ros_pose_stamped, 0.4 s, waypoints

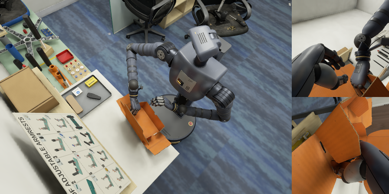R 427 -163 762, 60 -2 -80, 5 100 1, 0, tips 16 40 123, 21 52 126, 6 50 125, -12 49 121, -27 47 109. L 291 -86 874, 75 -61 -26, 3 42 -91, 20, tips 15 -29 125, 21 -64 126, 4 -64 125, -13 -65 121, -27 -67 109. Base. Camera 763 205 2015, -36 -28 -89, -71 70 7
right_pose: {position: {x: 0.4271, y: -0.1632, z: 0.7622}, orientation: {x: 0.025, y: 0.948, z: -0.004, w: 0.317}}
right_gripper: {position: 0.0000}
right_thumb: {thumb_x: 0.0158, thumb_y: 0.0404, thumb_z: 0.1233}
right_index: {index_x: 0.0211, index_y: 0.0522, index_z: 0.1259}
right_middle: {middle_x: 0.0055, middle_y: 0.0504, middle_z: 0.1249}
right_ring: {ring_x: -0.0124, ring_y: 0.0487, ring_z: 0.1210}
right_little: {little_x: -0.0273, little_y: 0.0474, little_z: 0.1086}
left_pose: {position: {x: 0.2911, y: -0.0856, z: 0.8736}, orientation: {x: -0.211, y: 0.766, z: -0.495, w: 0.352}}
left_gripper: {position: 0.0197}
left_thumb: {thumb_x: 0.0149, thumb_y: -0.0293, thumb_z: 0.1246}
left_index: {index_x: 0.0209, index_y: -0.0641, index_z: 0.1255}
left_middle: {middle_x: 0.0040, middle_y: -0.0639, middle_z: 0.1248}
left_ring: {ring_x: -0.0129, ring_y: -0.0649, ring_z: 0.1212}
left_little: {little_x: -0.0274, little_y: -0.0669, little_z: 0.1094}
base: {forward: 0.0000, left: 0.0000, turn_left: 0.000}

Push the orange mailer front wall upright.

right_pose: {position: {x: 0.4270, y: -0.1650, z: 0.7547}, orientation: {x: 0.026, y: 0.951, z: -0.004, w: 0.308}}
right_thumb: {thumb_x: 0.0216, thumb_y: 0.0800, thumb_z: 0.0989}
right_index: {index_x: 0.0183, index_y: 0.0252, index_z: 0.1109}
right_middle: {middle_x: 0.0051, middle_y: 0.0380, middle_z: 0.1181}
right_ring: {ring_x: -0.0117, ring_y: 0.0455, ring_z: 0.1197}
right_little: {little_x: -0.0264, little_y: 0.0461, little_z: 0.1080}
left_pose: {position: {x: 0.2347, y: -0.1005, z: 0.8036}, orientation: {x: -0.205, y: 0.778, z: -0.450, w: 0.389}}
left_gripper: {position: 0.0198}
left_thumb: {thumb_x: 0.0154, thumb_y: -0.0297, thumb_z: 0.1242}
left_index: {index_x: 0.0209, index_y: -0.0638, index_z: 0.1249}
left_middle: {middle_x: 0.0041, middle_y: -0.0640, middle_z: 0.1249}
left_ring: {ring_x: -0.0134, ring_y: -0.0653, ring_z: 0.1219}
left_little: {little_x: -0.0276, little_y: -0.0670, little_z: 0.1094}
